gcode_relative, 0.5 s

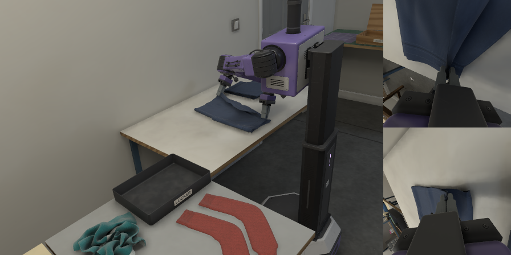R 641 -220 44, 21 55 -81, -7 -82 -57, 6. L 226 -66 39, 0 38 -93, -14 -92 -37, 11. Base. Camera -568 1488 900, 58 -67 -46, -78 -61 -10

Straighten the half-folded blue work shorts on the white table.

T1 G91 G1 X-0.5 Y-6.1 Z-10.0 A-1.1 B1.8 C0.5 S3.4
T2 G91 G1 X-1.2 Y-3.5 Z-7.8 A0.1 B-0.7 C0.0 S6.6
